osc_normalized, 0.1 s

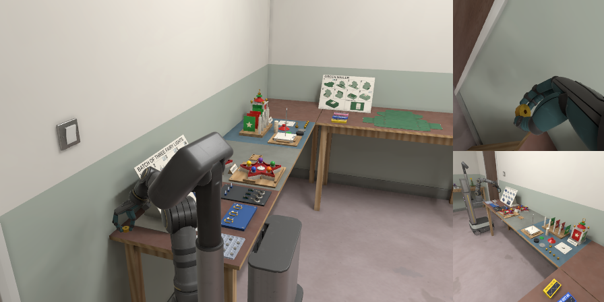R 423 -247 904, 0 0 -100, 94 33 0, 18, tips 13 22 104, 20 52 105, 5 54 105. Base. Camera -287 709 1640, 31 -88 -37, -94 -33 -1

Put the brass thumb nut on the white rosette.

[0.004, 0.000, -0.002, 0.000, 0.000, 0.000, 0.94, 0.000, 0.000, 0.000, 0.000, 0.000, 0.000, 0.000, 0.000, 0.000, -0.060, -0.001, 0.000]
